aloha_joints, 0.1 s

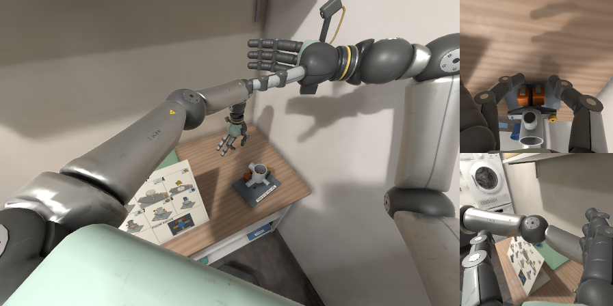R joints 62 14 -18 100 -78 21 160, 474 86 603, -23 97 -7, 97 23 -2, 126, tips 0 -75 145, 23 74 147, 0 74 147, -23 74 147. L joints 88 5 -119 31 -72 29 -101, 689 167 130, -5 -8 -100, 76 -65 1, 32, tips 0 26 145, 23 -103 129, 0 -24 147, -23 -102 129. Torso joints 837. Base. Camera 131 24 740, 62 21 -76, 32 -95 0
[1.533, 0.085, -2.074, 0.538, -1.262, 0.498, -1.759, 0.26, 0.000, 0.026, 0.145, 0.023, -0.103, 0.129, 0.000, -0.024, 0.147, -0.023, -0.102, 0.129, 1.091, 0.237, -0.322, 1.749, -1.361, 0.372, 2.798, 1.00, 0.000, -0.075, 0.145, 0.023, 0.074, 0.147, 0.000, 0.074, 0.147, -0.023, 0.074, 0.147, 0.837, 0.000, 0.000, 0.000]

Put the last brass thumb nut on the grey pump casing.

[1.530, 0.166, -2.037, 0.554, -1.250, 0.480, -1.498, 0.26, 0.000, 0.026, 0.145, 0.023, -0.102, 0.129, 0.000, -0.024, 0.146, -0.023, -0.103, 0.129, 1.094, 0.236, -0.321, 1.747, -1.361, 0.373, 2.801, 1.00, 0.000, -0.075, 0.145, 0.023, 0.074, 0.147, 0.000, 0.074, 0.147, -0.023, 0.074, 0.147, 0.835, 0.000, 0.000, 0.000]
